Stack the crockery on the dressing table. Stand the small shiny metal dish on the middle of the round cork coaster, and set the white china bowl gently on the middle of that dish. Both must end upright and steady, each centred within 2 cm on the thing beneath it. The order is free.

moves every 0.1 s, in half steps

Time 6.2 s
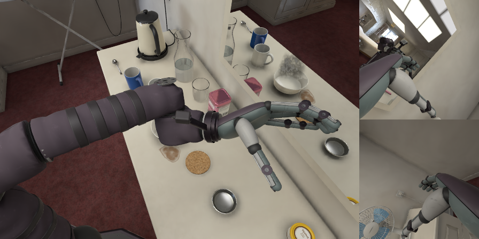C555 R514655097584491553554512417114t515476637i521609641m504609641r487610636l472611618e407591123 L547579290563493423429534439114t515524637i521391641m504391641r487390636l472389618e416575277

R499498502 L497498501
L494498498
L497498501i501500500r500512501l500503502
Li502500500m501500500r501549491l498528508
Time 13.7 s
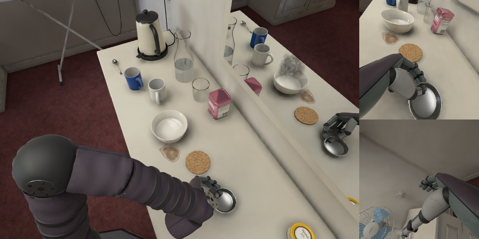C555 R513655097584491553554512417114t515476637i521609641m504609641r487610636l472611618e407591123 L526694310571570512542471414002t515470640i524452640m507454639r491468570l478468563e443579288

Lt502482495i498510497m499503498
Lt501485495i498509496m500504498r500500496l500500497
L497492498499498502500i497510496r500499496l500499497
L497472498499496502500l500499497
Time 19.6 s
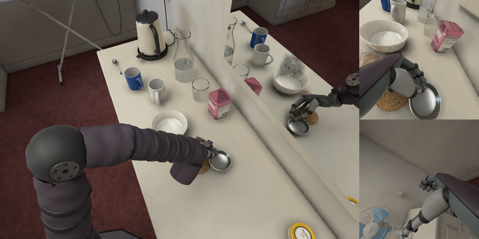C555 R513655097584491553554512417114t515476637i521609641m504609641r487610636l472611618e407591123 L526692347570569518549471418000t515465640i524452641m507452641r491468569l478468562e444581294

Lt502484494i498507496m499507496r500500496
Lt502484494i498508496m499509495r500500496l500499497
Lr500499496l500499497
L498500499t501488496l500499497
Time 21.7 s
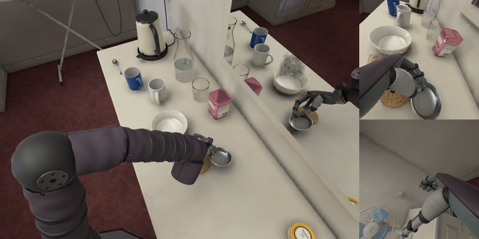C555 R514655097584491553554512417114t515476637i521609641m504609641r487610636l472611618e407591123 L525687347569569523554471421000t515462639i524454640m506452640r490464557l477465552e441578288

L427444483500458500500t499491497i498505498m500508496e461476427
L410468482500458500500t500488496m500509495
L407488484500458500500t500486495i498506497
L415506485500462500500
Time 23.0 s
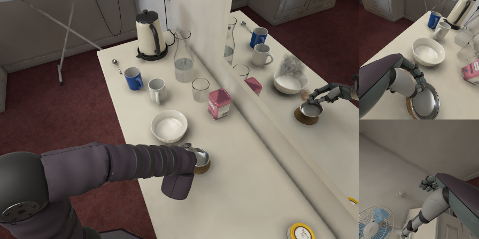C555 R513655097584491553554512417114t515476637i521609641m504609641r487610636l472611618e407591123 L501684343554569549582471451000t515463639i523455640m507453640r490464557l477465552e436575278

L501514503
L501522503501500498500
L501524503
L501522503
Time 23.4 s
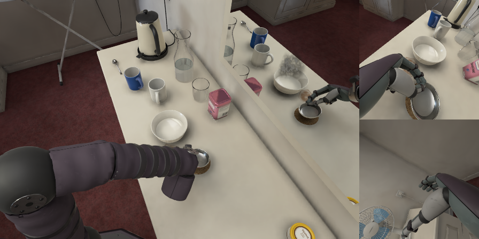C555 R513655097584491553554512417114t515476637i521609641m504609641r487610636l472611618e407591123 L501687344554568549582471451000t515463639i523455640m507453640r490464557l477465552e438576281

L499518502501500498500
L499514502
L497510501t499487496i499505498
L497508501
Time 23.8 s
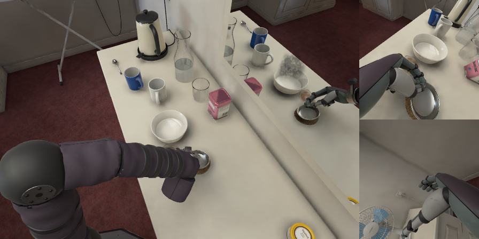C555 R513655097584491553554512417114t515476637i521609641m504609641r487610636l472611618e407591123 L501690344554568550582471450000t515463639i523455640m507453640r490464557l477465552e440577284

hold
hold
hold
hold
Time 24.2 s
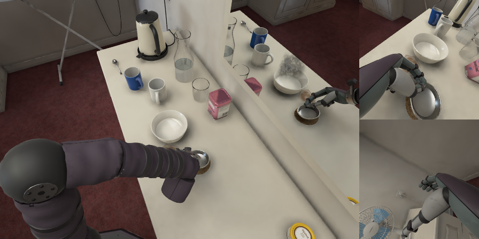C555 R513655097584491553554512417114t515476637i521609641m504609641r487610636l472611618e407591123 L501691344554568550582471450000t515463639i523455640m507453640r490464557l477465552e440577285

L499500502t499493498i499502499m499505498
Lt501500500i500501500m500501500
Lt500502500i500498500m500498500
Lt500504500i500496500m500496499
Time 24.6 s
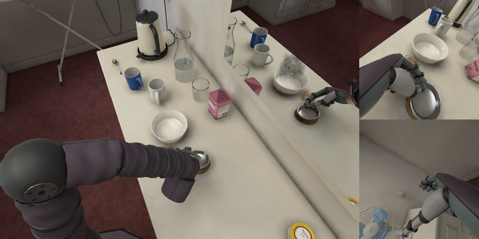C555 R513655097584491553554512417114t515476637i521609641m504609641r487610636l472611618e407591123 L501691344554568550582471450000t516465640i523454640m507451641r490464557l477465552e440577285

Lt499510500i502488500m500489499r500502503l500501503
Lt500517499i500482500m500485499r501502506l501503506
Lt500513500i500487500m500489500r501502506l501503507
Lt500505500r500501507l501502507
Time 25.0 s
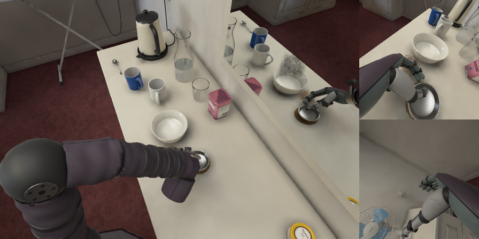C555 R513655097584491553554512417114t515476637i521609641m504609641r487610636l472611618e407591123 L501691344554568550582471450028t515480639i524437640m507437640r491466563l478468557e440577285

Li500499501m499500501r500502506
Lr500502505l500500503
L495486497
L490466493
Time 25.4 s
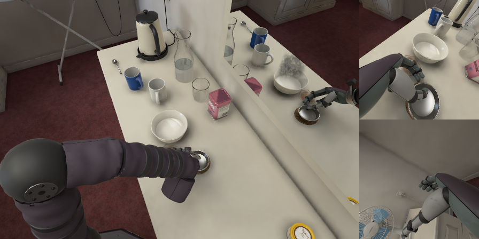C555 R513655097584491553554512417114t515476637i521609641m504609641r487610636l472611618e407591123 L501690344554568550582471451028t515480639i524436641m506437641r491468569l478468562e440577285

L477440491499492497500r500500501e460478421
L460422492496480492500
L438418501492470487500
L419430515491462484500
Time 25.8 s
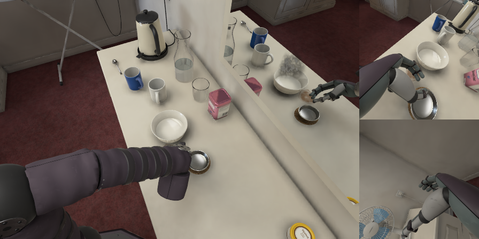C555 R513655097584491553554512417114t515476637i521609641m504609641r487610636l472611618e407591123 L495679343552567553585467458028t515480639i524436641m506437641r491468570l478468562e432574271

L405448529490460483500
L397464540490458483500
L392474547490458483500e462500459
L391478549490458483500e471502468
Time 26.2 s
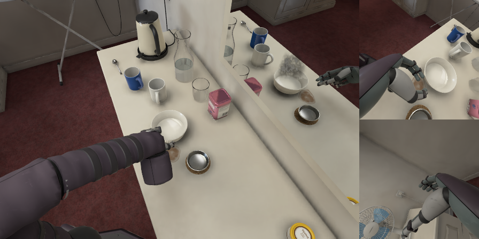C555 R513655097584491553554512417114t515476637i521609641m504609641r487610636l472611618e407591123 L481672348546565560588458478028t515480639i524436641m506437641r491468570l478468562e423573261

L395482546491462484500e475502476
L406484542492464487500e480502484
L419486536494470488500e487502491
L435488530494474491500
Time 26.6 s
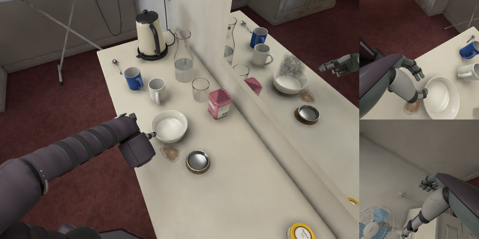C555 R513655097584491553554512417114t515476637i521609641m504609641r487610636l472611618e407591123 L464670355538565566587450499028t515480639i524436641m506437641r491468570l478468562e420574257

L452490523496482492500
hold
L488498506
L496500502500498500500
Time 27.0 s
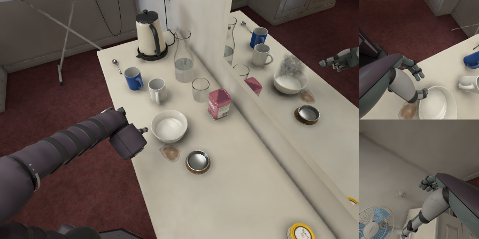C555 R513655097584491553554512417114t515476637i521609641m504609641r487610636l472611618e407591123 L456668358534565568584447509028t515480639i524436641m506437641r491468570l478468562e419574257

hold
hold
L507514522t500502500i500498500m500498500
L515530542
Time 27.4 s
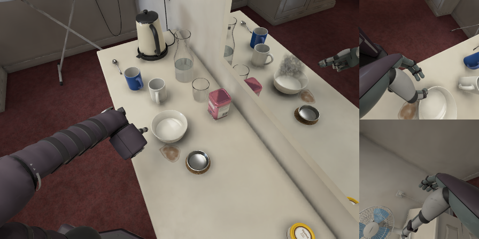C555 R513655097584491553554512417114t515476637i521609641m504609641r487610636l472611618e407591123 L456668359533565568584447509029t515480639i524436641m506436641r491468570l478468562e419574258

L526554561
L530570569
L527578563
L521580551
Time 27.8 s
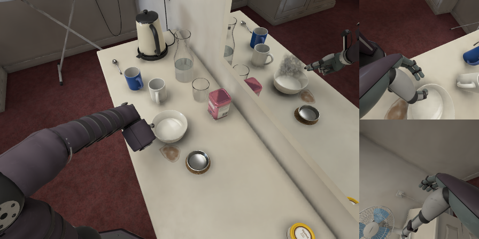C555 R513655097584491553554512417114t515476637i521609641m504609641r487610636l472611618e407591123 L461679369533565568584447510032t515481639i524434641m506435641r491468570l478468562e428574274

L515570535
L510556521
L506534512
hold
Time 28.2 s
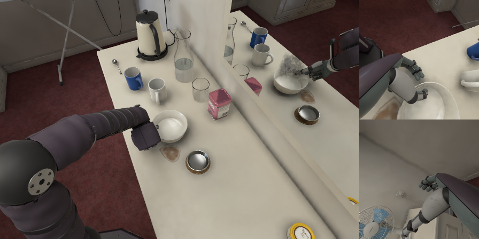C555 R513655097584491553554512417114t515476637i521609641m504609641r487610636l472611618e407591123 L463689374533565568584447509032t515481639i524434641m506435641r491468570l478468562e434576285

hold
hold
hold
Lt500495500i500506500m500506500
hold
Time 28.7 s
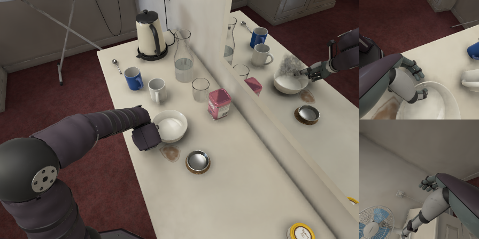C555 R513655097584491553554512417114t515476637i521609641m504609641r487610636l472611618e407591123 L463689374533565568584447509026t515479639i524438641m506438641r491468570l478468562e435576285

Lt500495500i500506499m500506499
Lt500496500i500506499m500506499
Lt500496500i500505500m500505500
Lt500496500i500504500m500504500
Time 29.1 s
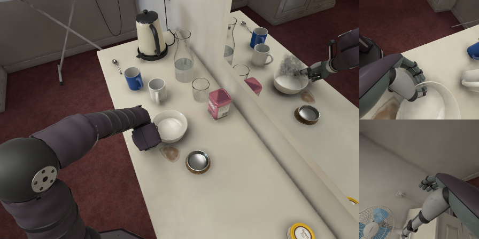C555 R513655097584491553554512417114t515476637i521609641m504609641r487610636l472611618e407591123 L463689374533565568584447509014t515474639i524445641m506445640r491468570l478468562e435576285

Lt500496500i500504500m500504500
Lt500496500i500505500m500505500
Lt500496500
L497500501t500501500i500505500m500505500
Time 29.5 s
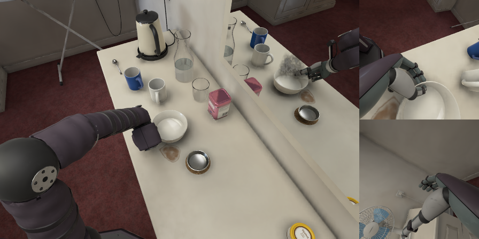C555 R513655097584491553554512417114t515476637i521609641m504609641r487610636l472611618e407591123 L463689374533565568584447509005t515470640i524450641m506450640r491468570l478468562e435576285

Lt500501500i500505500m500505500
Lt500495499i499501499m500501499r500500499
Lt501487497i499502498m500502498r500499497l500500498
Lt502481494i498504497m500505496r500500496l500500497
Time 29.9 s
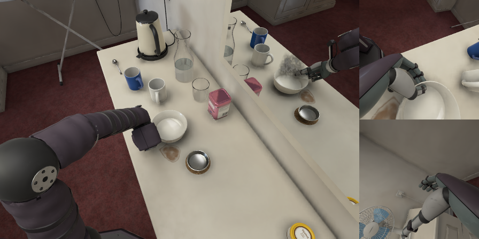C555 R513655097584491553554512417114t515476637i521609641m504609641r487610636l472611618e407591123 L463689374533565568584447509001t515468639i523453639m506451640r491468568l478468561e435576285

L498490499i499505498m500507496r500500496
L498472499500502500500t501484495i499506498m499509496r500499496l500499497
L501446498500506500500m499510495r500499496l500499497
L503424495500512500500r500499497l500499497e469486440
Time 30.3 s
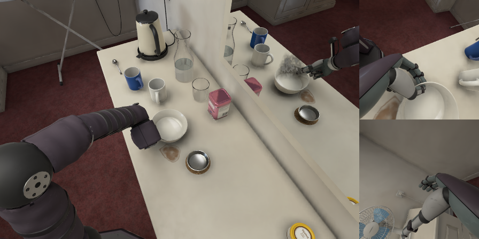C555 R513655097584491553554512417114t515476637i521609641m504609641r487610636l472611618e407591123 L463685374534565568585447508000t514468639i523455639m506450641r491467563l478467557e433576283

L515414481501516498500t503484495i499503498r500499497l500499497
L530410460501522498500
L552424436499526497500m499512494r500499497l500499497
L566448419498528499500
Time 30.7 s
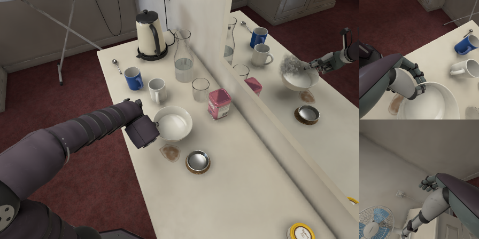C555 R513655097584491553554512417114t515476637i521609641m504609641r487610636l472611618e407591123 L469671367542565563585447498000t514467639i523455639m506450641r491465559l478466554e426574271

L574472410498526499500r500499498l499499498e467498453
L576488411501526498500e479500464
L571496415501524498500t504484495r500498499l499499499e485500473
L564502425501522498500e488500482
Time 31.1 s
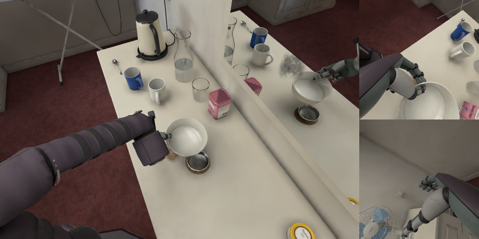C555 R513655097584491553554512417114t515476637i521609641m504609641r487610636l472611618e407591123 L481669354550565557584448487000t514467639i523455639m506450641r491464558l477465552e422573264

L556506434499518497500e493500493
L547512443498516499500e498500499
L535520456498512499500e505500503
L522528472
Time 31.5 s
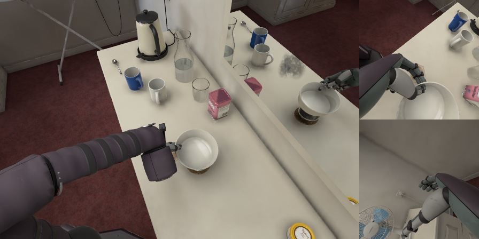C555 R513655097584491553554512417114t515476637i521609641m504609641r487610636l472611618e407591123 L491671343555565552582448478000t514467639i523455639m506450641r491463558l477465552e421573263

L512526486
L505516493
hold
L498500499499500497500
